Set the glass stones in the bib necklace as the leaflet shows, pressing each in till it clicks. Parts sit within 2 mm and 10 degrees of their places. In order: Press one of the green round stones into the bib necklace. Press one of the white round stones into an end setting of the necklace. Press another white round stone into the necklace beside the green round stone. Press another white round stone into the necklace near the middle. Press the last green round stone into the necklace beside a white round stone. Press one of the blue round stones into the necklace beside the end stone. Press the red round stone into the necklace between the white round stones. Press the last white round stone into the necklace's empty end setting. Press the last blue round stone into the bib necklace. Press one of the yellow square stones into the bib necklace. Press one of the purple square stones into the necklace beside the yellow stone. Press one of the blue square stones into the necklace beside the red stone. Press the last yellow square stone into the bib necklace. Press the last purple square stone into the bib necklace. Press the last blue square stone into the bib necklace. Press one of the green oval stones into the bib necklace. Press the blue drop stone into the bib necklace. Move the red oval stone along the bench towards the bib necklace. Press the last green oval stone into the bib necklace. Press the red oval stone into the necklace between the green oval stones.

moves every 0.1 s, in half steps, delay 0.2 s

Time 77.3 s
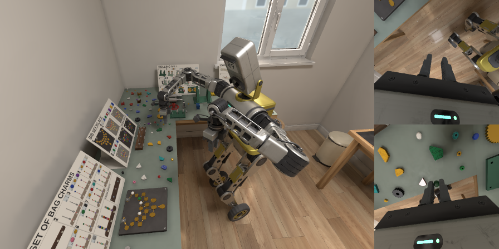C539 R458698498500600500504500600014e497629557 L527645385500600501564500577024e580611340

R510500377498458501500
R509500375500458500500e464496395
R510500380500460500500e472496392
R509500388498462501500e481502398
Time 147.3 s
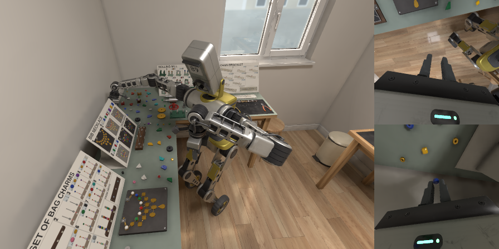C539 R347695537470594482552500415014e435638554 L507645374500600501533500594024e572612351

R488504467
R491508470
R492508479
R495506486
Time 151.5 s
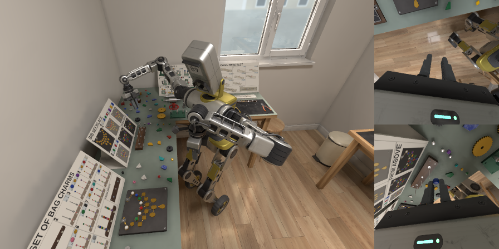C539 R406676515528594481557500582014e452609561 L507645374500600501533500594024e572612351

R511496492500488500500e501490494
hold
hold
hold
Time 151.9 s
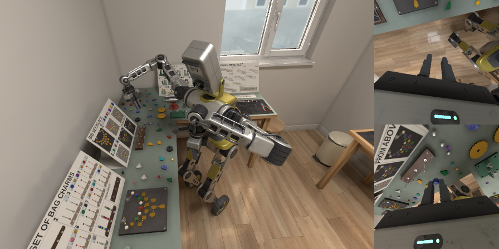C539 R411674513531594486543500590014e452605559 L508645374500600501533500594024e573612351

B500500503
B500500511
B500500522
B500500534
R500500497 L502500499 B500500544
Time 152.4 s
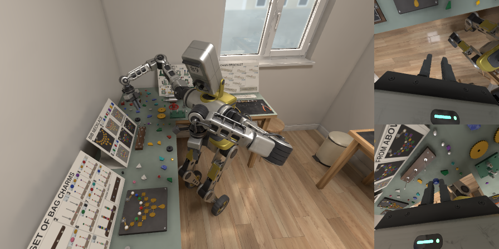C539 R410674511531594486542500591014e451605558 L509645374500600501532500595024e574612352

B500500554
B500500562
R499500498 B500500568
L503500500 B500500573
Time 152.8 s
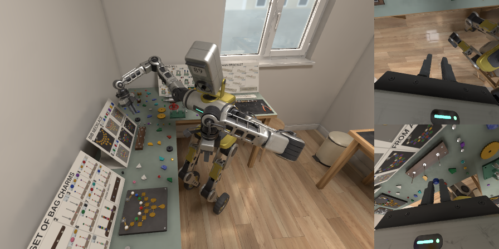C539 R406674495533594490530500595014e441606547 L521645371500600500520500598024e588612357

B500500578
B500500581
B500500581
B500500580
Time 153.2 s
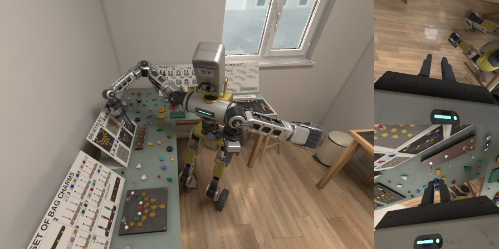C539 R404674466534594497509500600014e426606525 L543645370499600500499500600024e612612371

B500500577
B500500573
B500500567
B500500560
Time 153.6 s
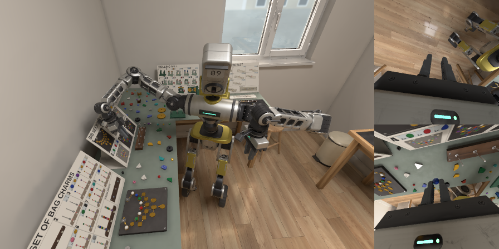C539 R409674435534594505485500599014e417606497 L566645375499600500475500597024e633612392

L499500498 B500500552
B500500543
R500500503 B500500532
L498500501 B500500521
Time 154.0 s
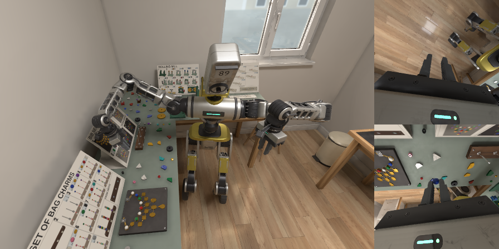C539 R417674413532594511468500595014e414606475 L583645381499600500458500591024e646612410

B500500510
R498500501 L497500500 B507500510
B521501521
B537501538
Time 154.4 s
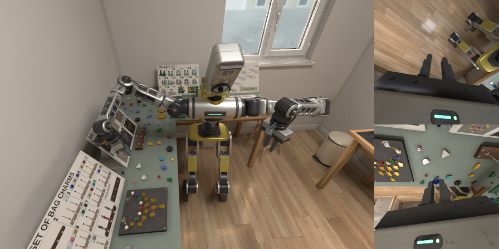C539 R421674405532594513461500592014e414606467 L589645385499600500452500588024e650612418

R504502492 B548502551
L503502498 B553502556
B549503552
B539502541
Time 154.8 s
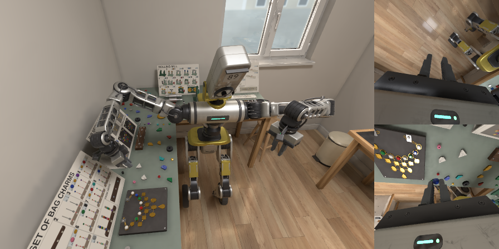C539 R429674381530594516452500588014e415606442 L597645377499600500444500583024e654612416

B523501525
L498498504
R496498505 L497498502
R496498505 L497498502
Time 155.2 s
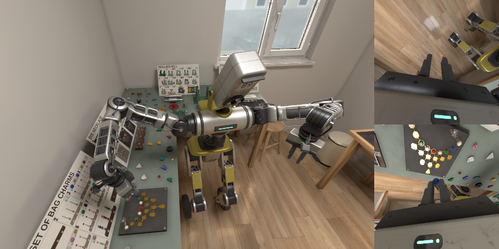C539 R442675350528594521442499581014e421606409 L610645368499600500434499575024e661612414

hold
hold
hold
hold
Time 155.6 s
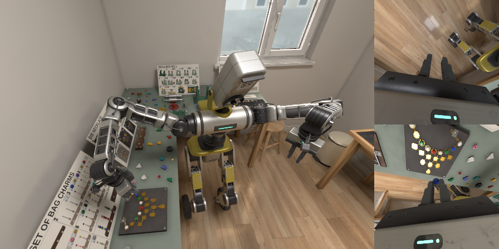C539 R441674352528594520442500581014e421605411 L609645369499600500434500575024e661612414

hold
R496502501
R488508501e492514503
R481514501500498500500e488526504
R477520502e486532505
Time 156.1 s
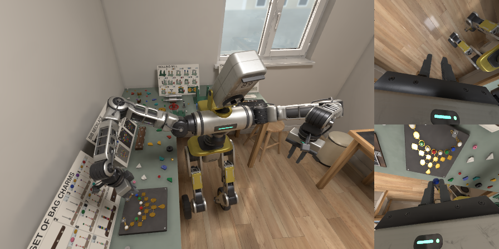C539 R441675352528594520442500581014e421605410 L609645369499600500434500575024e661612414

R475526503500496500500e483542504
R477530502500494500500e482550503
R479536498500492500500e483554497
R482540496500490500500e485556493
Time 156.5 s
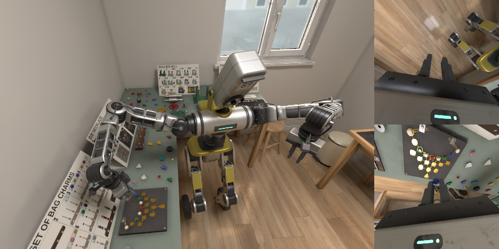C539 R436679352528594521440500580014e418612411 L609645369499600500434500575024e661612414

R485540493500486500500e488556487
R489540488498484501500e492554481
R496540483500482503500e495548476
R500538480501480502500e497546472
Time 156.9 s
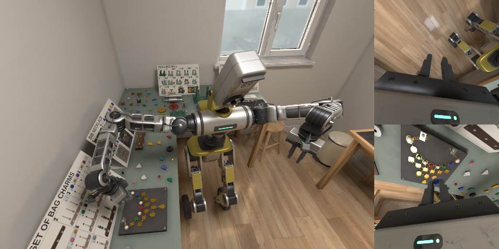C539 R433687351526594523433500575014e415624410 L609644369499600500434500575024e661612414

R503534476500478500500e500540468
R505528472500478500500e503534463
R505522469500478500500e505528459
R505516469500478500500
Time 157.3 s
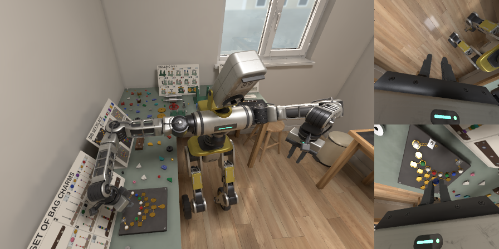C539 R432695346522594527423500564014e414634404 L609644369499600500434500575024e661612414

R505510469498478501500
R505504472498480501500e508512467
R503500473500484500500e511502470 Le498498501
R502498479500488500500e509498474
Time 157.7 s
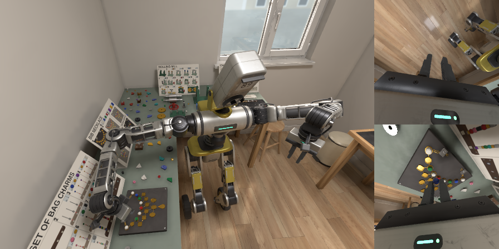C539 R434698340517594530414500550014e416639396 L609645369499600500434500575024e661612414

R500494483500490500500e507498478
R500494490500494500500e503498488
Re500498497
R499500498
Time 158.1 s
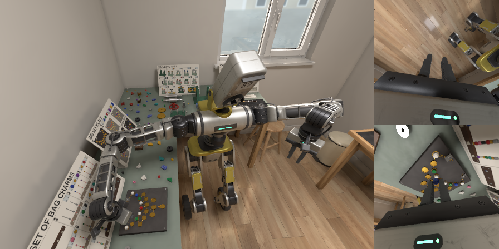C539 R434698336515594531410500543014e418639390 L609645369499600500434500575024e661612414

hold
hold
R500514500
R500530497
R499548496
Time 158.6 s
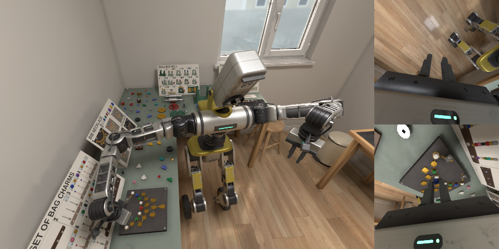C539 R434698336515594531410500543014e418639390 L609645369499600500434500575024e661612414

R498558494498498501500
R499552498
R500534500
R500516500
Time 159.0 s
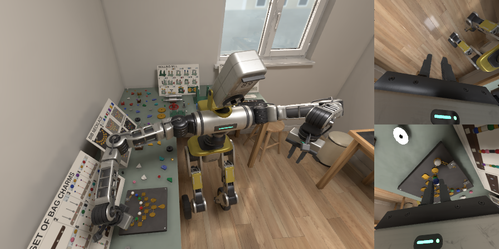C539 R434707335514594531409500542014e419641388 L609645369499600500434500575024e661612414

hold
hold
hold
R500504500502502499500
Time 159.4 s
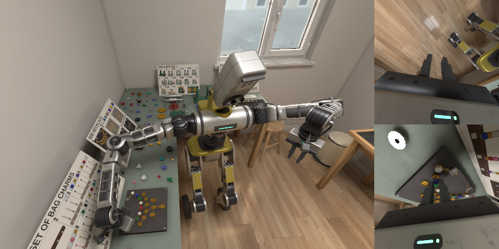C539 R434711335514594531409500542014e419642387 L609645369499600500434500575024e661612414

R500510500
R500512500
R500510500
R500512500
R500516500
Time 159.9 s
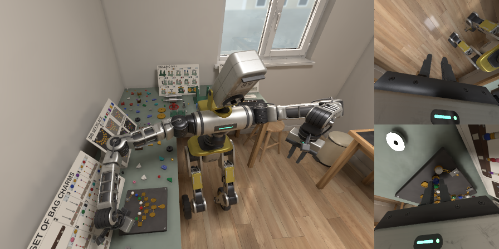C539 R434713335515594531410500543014e420642387 L609645369499600500434500575024e661612414

R500522500
R500530500
R500530500
R500528500
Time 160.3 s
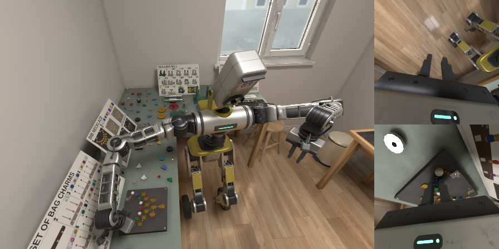C539 R434715335515594531410500543014e420642386 L610644369499600500434500575024e661611414

R500516500
R499506498
R499502498
hold
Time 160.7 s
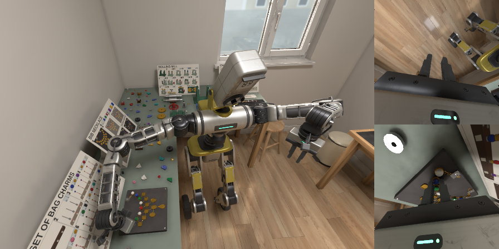C539 R434715335515594531410500543014e420643386 L610645369499600500434500575024e661612414

hold
hold
R499502498500500500510
R499502498498500501506
hold
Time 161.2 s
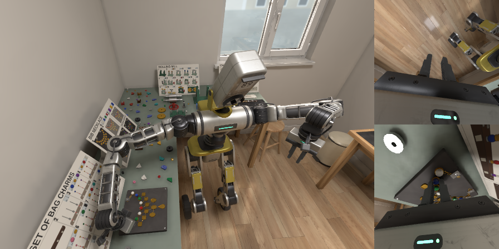C539 R434715335515594532410500543014e420643386 L610645369499600500434500575024e661612414

hold
R500496500
R500476500500494500500
R501452502497484500500
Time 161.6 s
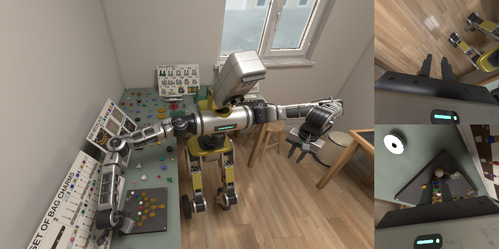C539 R434715335514594531410500543020e420642386 L609645369499600500434500575024e661612414

R511432502491462501500
R526428506488442504500
R551444510485432503500
R573470517486430500500
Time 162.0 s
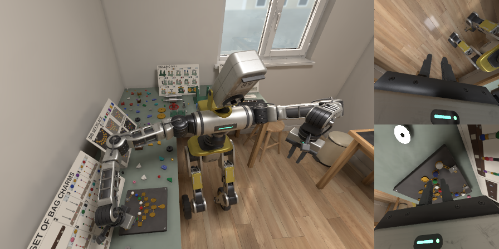C539 R434706335510595530405501530020e419641389 L609645369499600500434500575024e661612414

R586490517487430499500
R590498517486430498500
R593502517487430495500
R594502519487430492500
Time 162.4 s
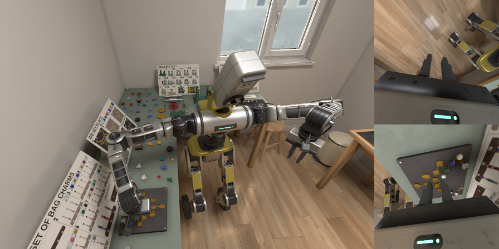C539 R448698338495598520402500480020e418639390 L609645369499600500434500575024e661612414

R596502517489430491500e511498475 Le500502500
R595500516490430490500
R589500515492434489500
R583502517495440489500
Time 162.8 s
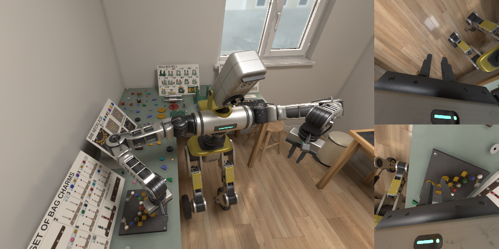C539 R468699342492599507425499433020e420640386 L609645369499600500434500575024e661612414

R565500512496454491500
R546500509497468492500
R523500505499484496500
hold
